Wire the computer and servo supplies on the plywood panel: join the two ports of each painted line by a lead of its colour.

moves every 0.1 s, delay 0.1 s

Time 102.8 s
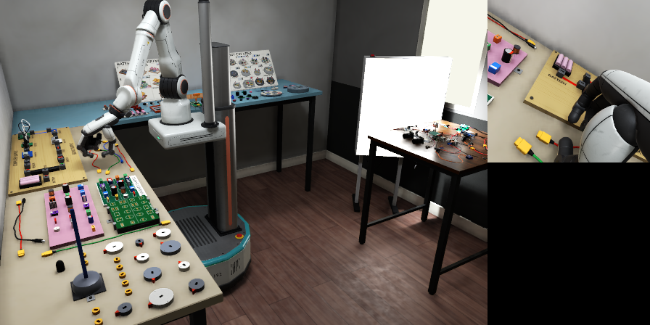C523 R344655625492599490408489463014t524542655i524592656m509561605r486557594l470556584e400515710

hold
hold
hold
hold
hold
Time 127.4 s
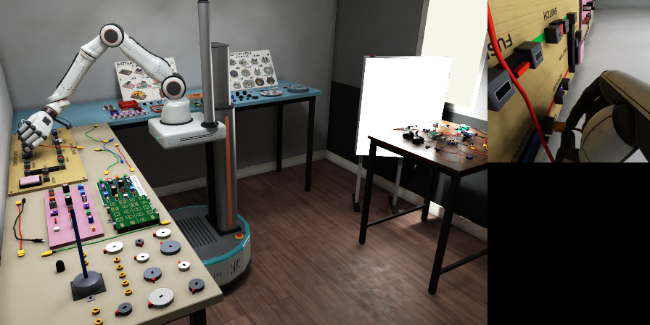C523 R250652649432559456551495414000t525553653i526580655m509562595r486558584l470557577e345539720

R502506500t502515493i503486493m500500496l500501497
R502507500t502516492i503485492m500501497r499501497l500501497
R502509500m500501497r499502498
Rt502516492m500502498
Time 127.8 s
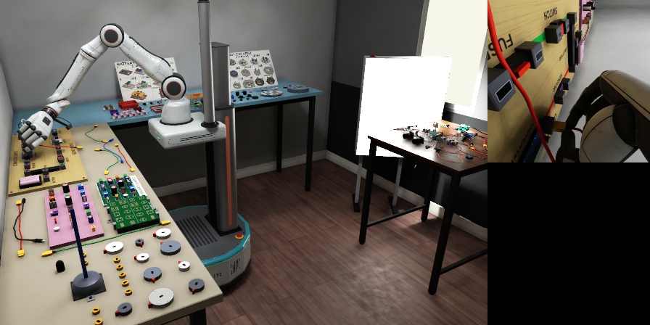C523 R250653649432558456551495414000t525554653i526580655m509563589r486560580l469559572e345539720

R502509500
hold
hold
R502505500t502514493i503486493m500499502r500501501l500500501
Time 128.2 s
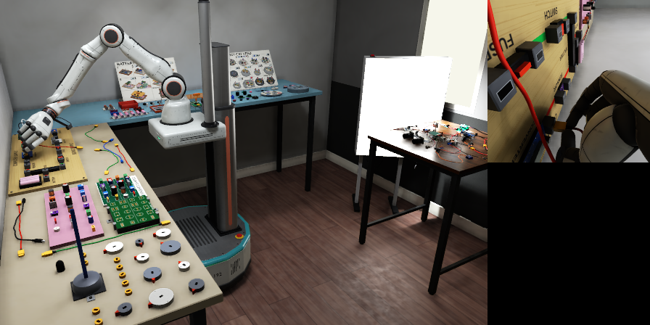C523 R250653649432559456551495414000t525554653i526580655m509564589r486560579l469559572e345539720

R501502500t501506497i501494497m500498507r500500504l502497503
R501501500t500497500i500502500m500501510r500497512l501498506
Rt499494501i499505501m500499513r500498508l501498507
Rt499493501i499506501r500499504l500499505
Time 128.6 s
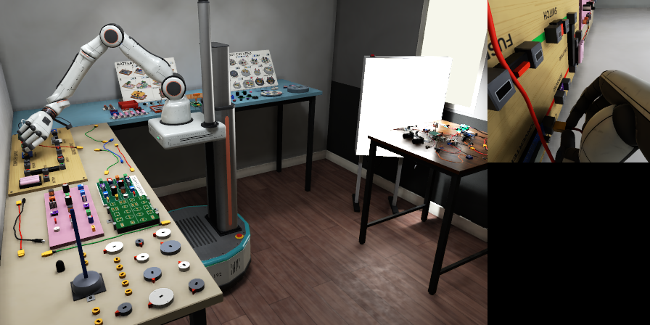C523 R250653649432559456551495414000t525552654i526583655m509563599r486558589l469557578e345539720

Ri499504501r500500503
Rt500497501i500501501m500500502l500500502
Rt500498501r500500503l501500502
R501498501t500496501i500502500r500499502l501500502
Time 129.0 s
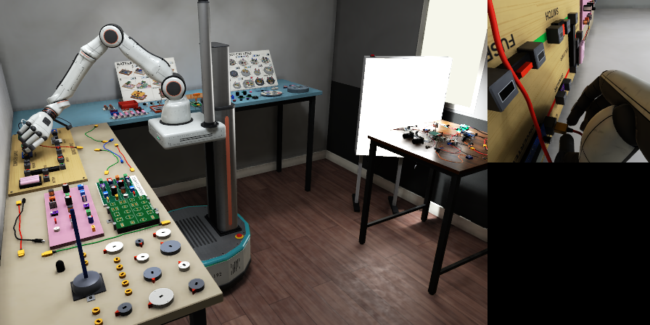C523 R250653649432559456551495414007t524546655i525587657m509562605r486558592l469556582e345539720

R507494505t500492500i499505500r500499502l501500502
R514489509500500498500i499505499l500500502
R521484513501500496500t500494499
R527482516503500492500i500501500
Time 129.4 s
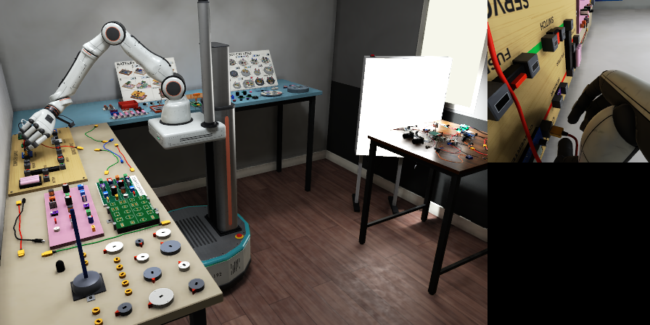C523 R257648654434562457551494414017t524538654i524592656m509562605r486557594l469556584e350534722

R532482518506500488500
R534483518508500485500t500499500
R535484518509500483500t500503500
R536485519509500483500
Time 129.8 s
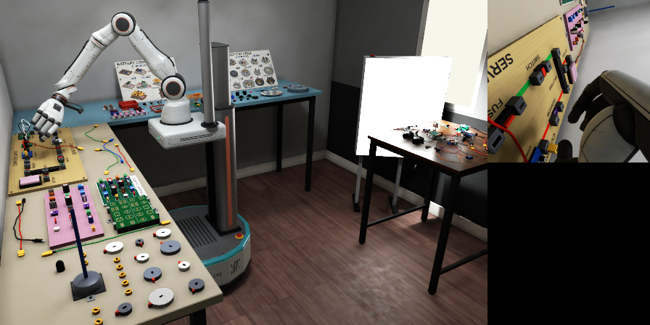C523 R271643661447577464550493413018t524538654i525592657m509562605r486557594l469556584e362525725

R535486521509500483500t500504501
R533488523509501483500
R530493527510501483500t500501500
R526499530510501483500
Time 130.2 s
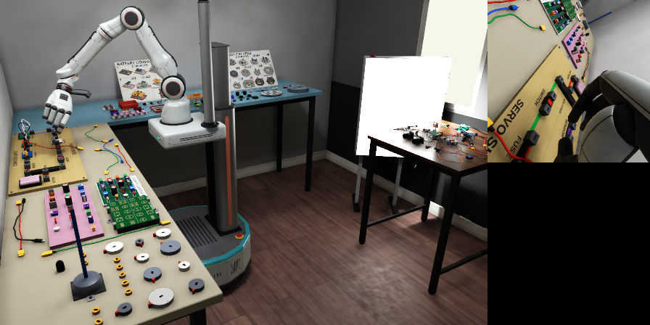C523 R286639672466591476547494412014t524541655i525592657m509562605r486557594l469556584e370520727

R519507533510501483500
R512515534510501484500
R506523529509501486500
R504527520507501490500
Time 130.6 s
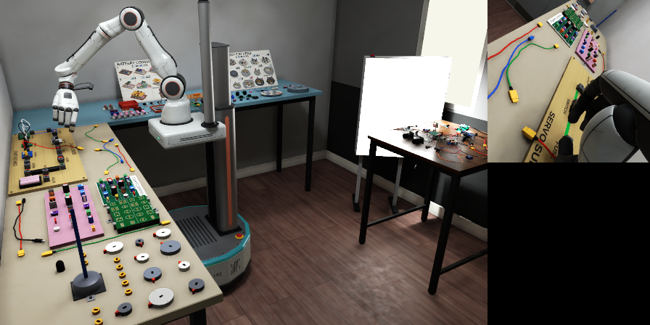C523 R293646687489599490544496410014t524541654i525592657m509562605r486557594l469556584e365523729

R502527511504500494500
R501522504502500497500
R501512501
R502504500501500500500
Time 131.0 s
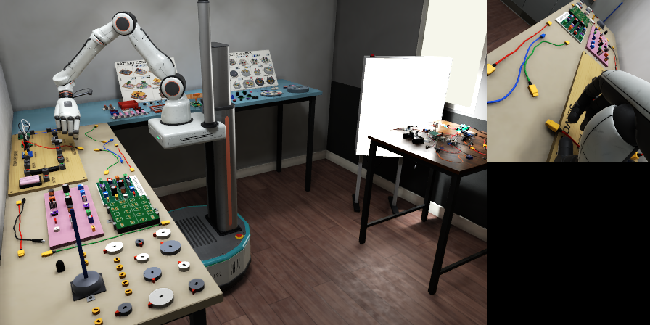C523 R293655689493600493544496410014t524541654i525592657m509562605r486557594l469556584e358527729

hold
R501499500
R501500500500501501500
R506505495499505504500
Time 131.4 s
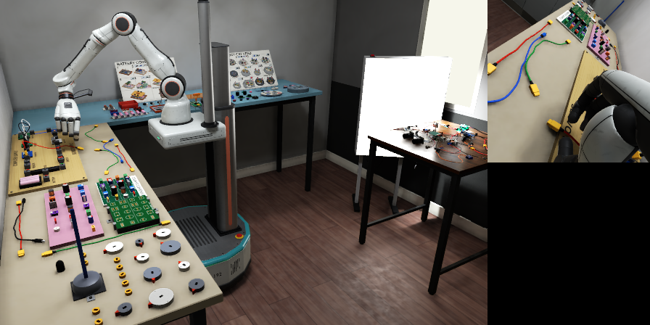C523 R293655689493600493543497410014t524541654i525592657m509562605r486557594l469556584e359527729

R511511490497509508500
R512516490497511510500
R510519494497511509500
R506518498498507506500
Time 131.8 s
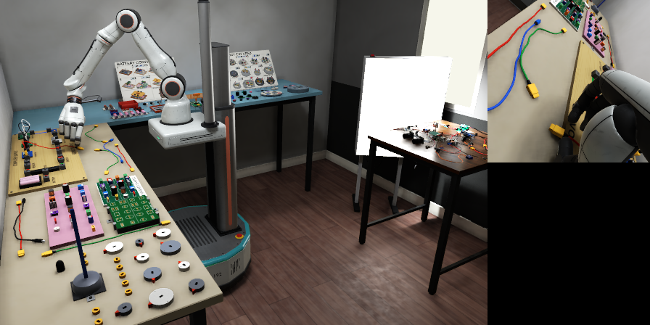C523 R297662685480598491530498405014t524541654i525592657m509562605r486557594l469556584e364523728

R502513500
R501507500
hold
hold
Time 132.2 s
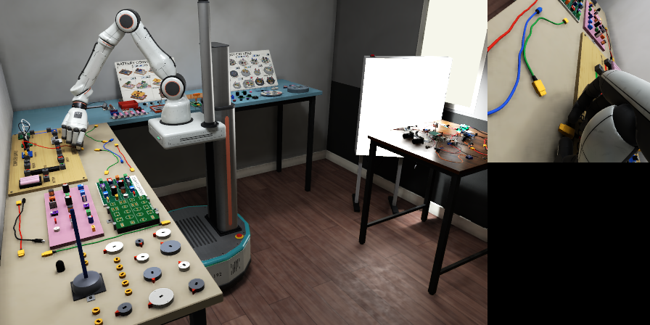C523 R297665685478597491528498404014t524541654i525592657m509562605r486557594l469556584e363524728

Rt500502500i500497500
Rt500504500i500495500
Rt500504500i500495500
Rt500503500i501495500
Rt500503500i501495500
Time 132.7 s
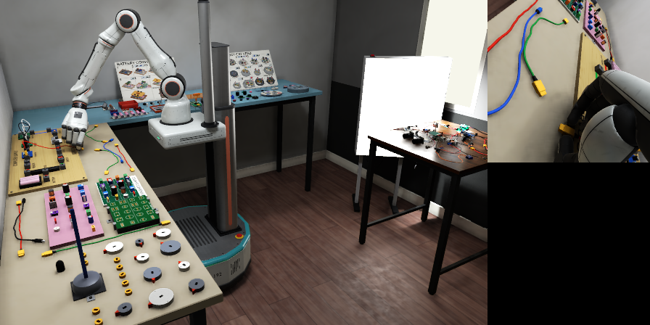C523 R297665685478597491528498404007t524546655i525586657m509562605r486557594l469556584e363524728

Ri501494500
Rt500503500i500495500
Rt500503500i500494500
Rt500499500i500499499
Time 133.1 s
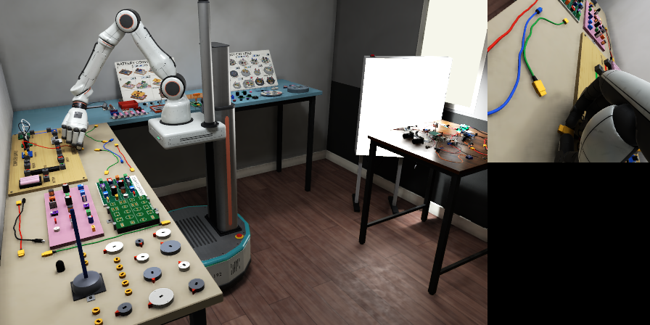C523 R297665685478597491528498404002t524548655i526581658m509562605r486557594l469556584e363524728

Rt500501499i500497498r500500499
Rt500504498i501495497m500500496r500500496l501500497
Rt501507497i501494497l501501496
Rm500500495r500500496
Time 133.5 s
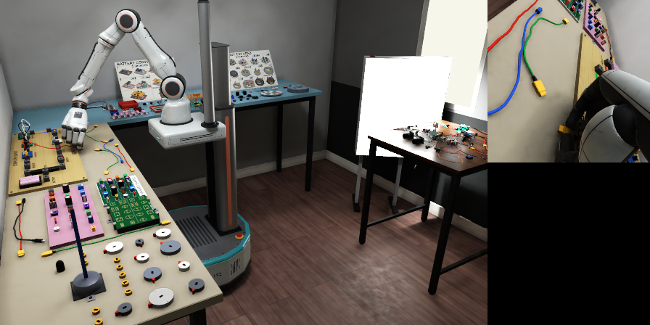C523 R297665685478597491528498404000t524549654i526579656m509562601r486557590l470556581e363524728

R500497501t501506498i501495498m500500495r500500496l501501496
R500493500i501494498r500500496
R501488500m500500496r500501496l501501497
R501487500m500500496r500501496l500501497
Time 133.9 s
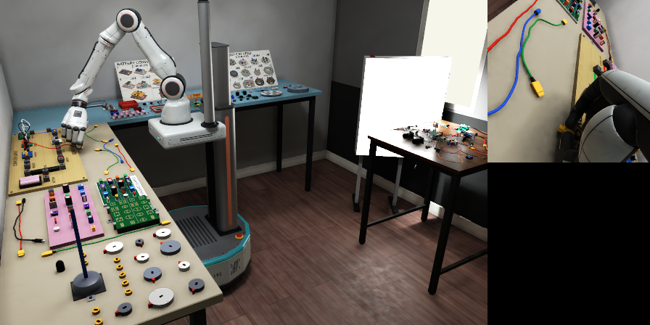C523 R297662685478597491528498404000t525550653i526579657m509562596r486557586l470558577e365523728

R501491501
Ri501493496m500500496r499501496l500501497
Rm500501496l500501497
hold
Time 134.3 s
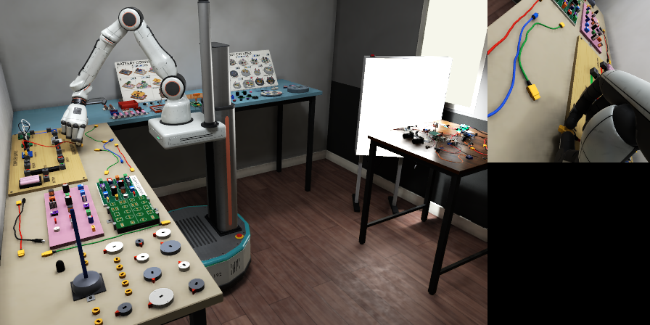C523 R297661685478597491528498404000t525550653i526579657m510562591r486558582l469559574e367522729

R500499500500500499500m500502498r500502498
R500502500502500494500
R500505500504500489500
R500506499506501486500r499502499
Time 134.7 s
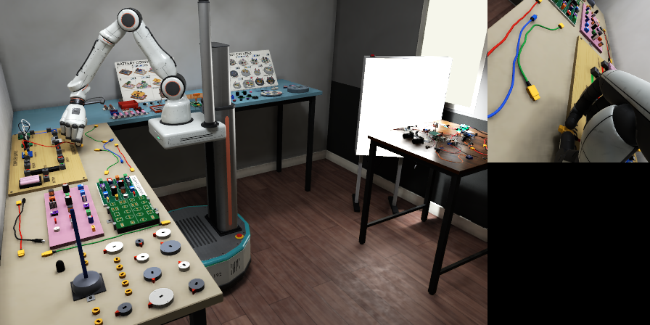C523 R297662685486599494528498404000t525550653i526579657m510564589r486560580l469559573e363524728

R499506500506501486500
R499507500506501486500
R499507501505500487500
R500507500504500492500
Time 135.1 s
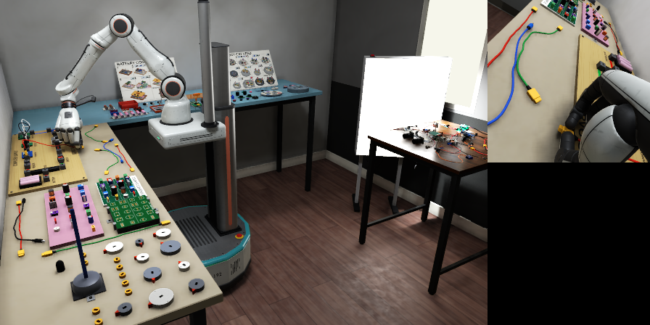C523 R298665685508600504527502404001t525550653i526579657m510564589r485561580l469559573e354530725

R501507500502500496500t500503499i501495496
Rt500502499i500498499
R501505500t500501500i500501501
Rt501500500i499502501
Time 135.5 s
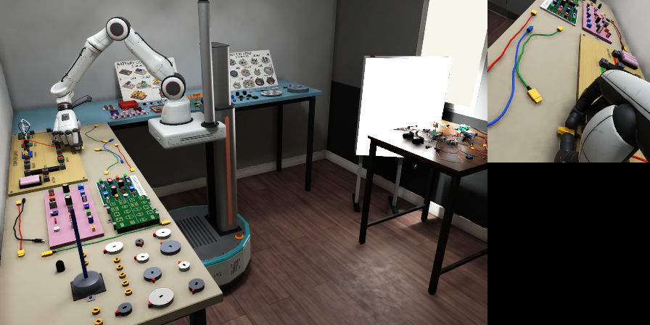C523 R298666685511599505526502404002t525548653i526579656m510564589r485561580l469559573e352532724

Rt500499500i499503501
Ri499503501
Ri499503502
Rt500500501i499504503
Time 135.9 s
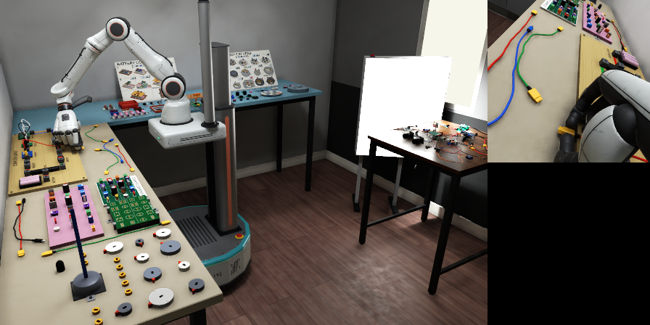C523 R298666685511599505527502404004t525547653i526580656m510564589r485561580l469559573e352532725

hold
Rt499501502i499503502m500498508r500497507l501498506
Rt499504500i500499500m499497515r501496513l501496511
Rt500505499i501498499m499498510r500498509l501498507
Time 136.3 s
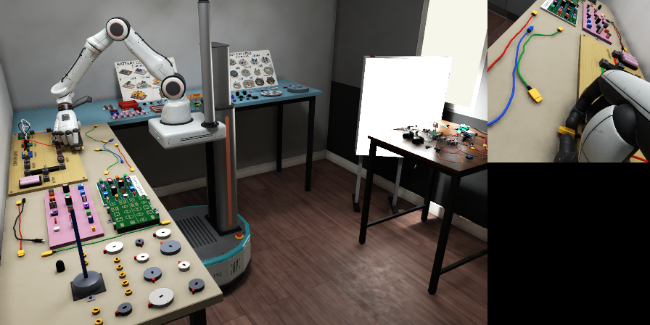C523 R298666685511599505527502404003t525547655i526580656m509562597r486558587l469557578e352532725

R501502499m500500502r500500501l501500501
R501501499m500501497l501501497
R501496500m500501496r500501497
R501491500r500501498l500501498
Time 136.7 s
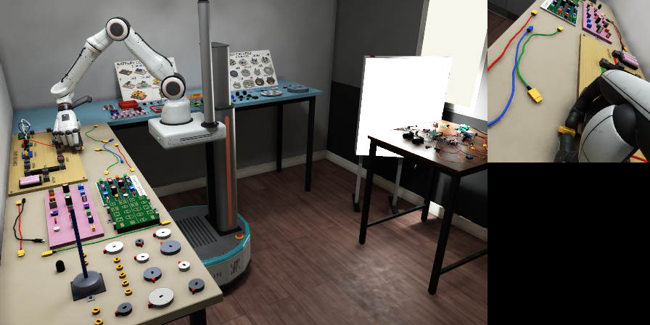C523 R298666685511599505526502404001t525549654i527580656m509562598r486558587l470557579e352532725

R501491500t500504499i500496498m500500497r500501497l500501498
R501494500t500504499i500495498m500500497r500501497l500501497
Rt500505499m500500496r500501496l500501497
Rt501505498i501494497m500500496r500501496l500501497
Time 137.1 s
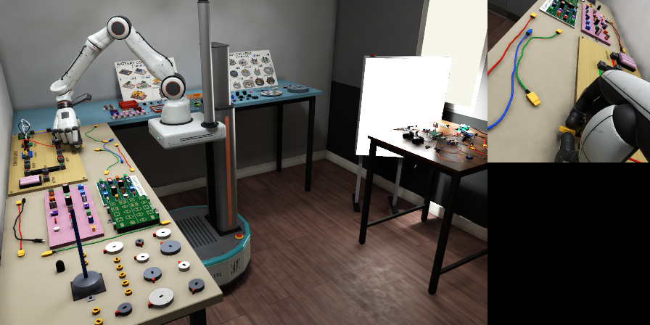C523 R298663685511599505526502404000t524550654i526580657m509563594r486559584l469558576e353531725

Rt501506498i501493497m500501496
R503496499498497502500t501506498i502492496m500501499r500500499l501500500
R507490496496493504500t501506498i502491495m500500502r500500502l501499501
R508494496495490506500t501507498i502490495m500499503l501499502
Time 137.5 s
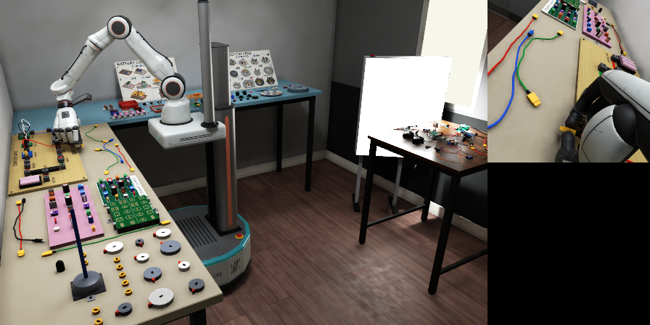C523 R299661684507600503531500405000t525551653i526580657m509563592r486560582l469558575e355529725

R506505499494488507500t501507498m500499503
R503512501495489506500t501508498i502489494
R502513501496492504500t501507498i502490494
R501509501t501503499i501495497m500500499
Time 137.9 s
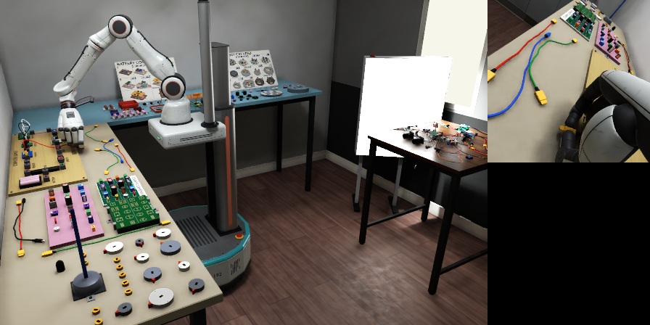C523 R300666683498600495547497412000t525553652i526580658m509562595r486560584l469558576e354530725

R501504501t500499500i499500500m500500499
Rt500498500i500503501
Rt500497500i500503500
Rt500497500i500503500
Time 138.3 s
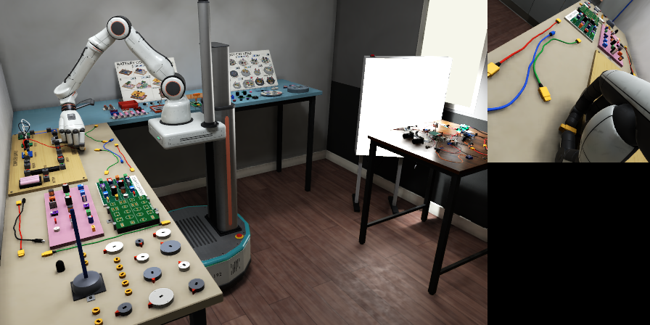C523 R300666684499600495546497412000t525550653i526581657m509562594r486560584l469558576e353531725

Rt500496500i499504500
Rt499491501i498510499m500500505r500498504l500498503
Ri499508499m500500508r500497505l501497504
Rt500495501m500500509r500497505l501497504
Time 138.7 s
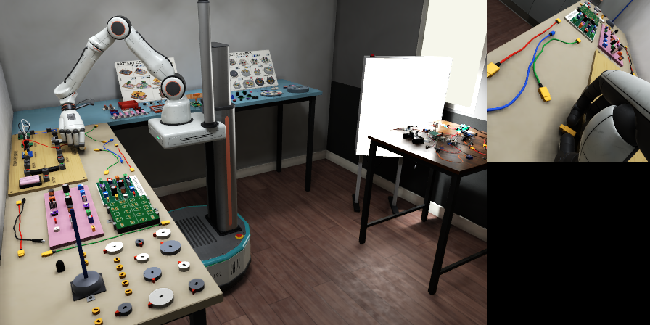C523 R300666684499600495546497411012t524543653i525590657m509562598r486558587l469556579e353531725

Rt500500501m500500506r500498504l501499503
Rr500500503l501500503
Rm500500502r500500503
R500499500501499498500r500501502l500500502
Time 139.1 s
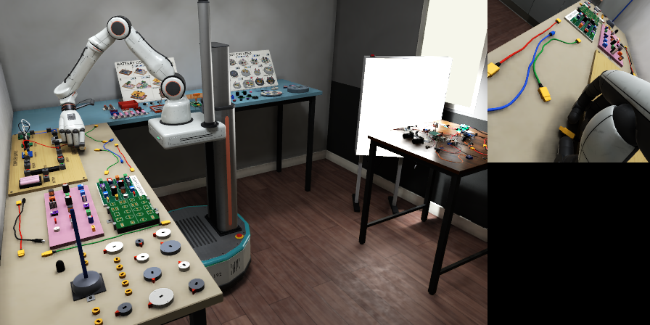C523 R300666684499600495546497411013t524542654i525591657m509562604r486556591l470555583e353531725

R499499499502499496500r499501502l500501502
R497500498503499494500
R497500498504499493500
R497500499504499493500
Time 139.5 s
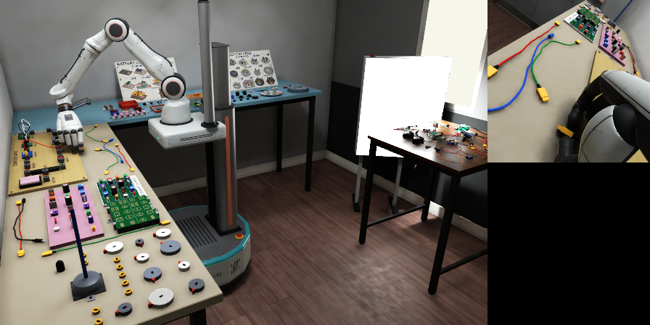C523 R299667683508600501548497412013t524542654i525591657m509562605r486557594l470555584e349534723

R498500499504499494500
R499499499503499496500
hold
hold
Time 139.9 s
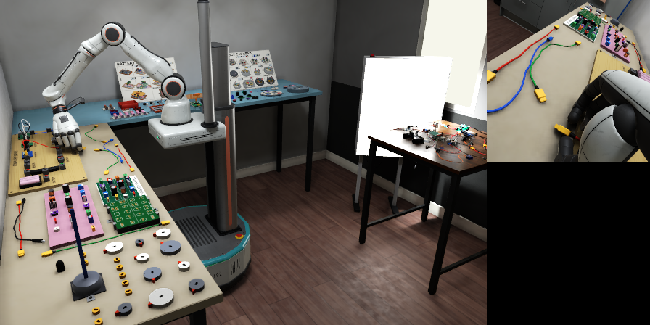C523 R299666683513599505549498413013t524542654i525591657m509562605r486557594l470555585e347537721

hold
hold
R500499502497505497500
R500499505494510494500
R500500506493512493500
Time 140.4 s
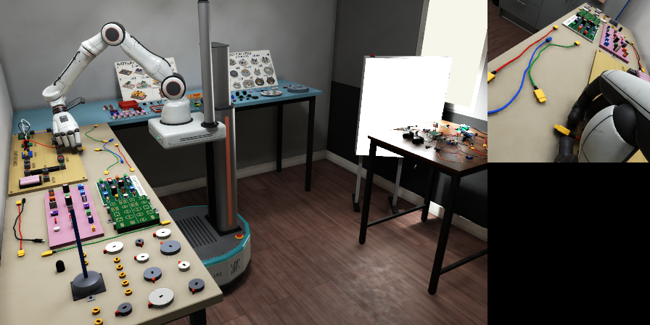C523 R299666683516599501544494410013t524542654i525591657m509562605r486557594l470555585e345538724

R500500506493511494500
R500499503496506496500
hold
R501500500500500500500
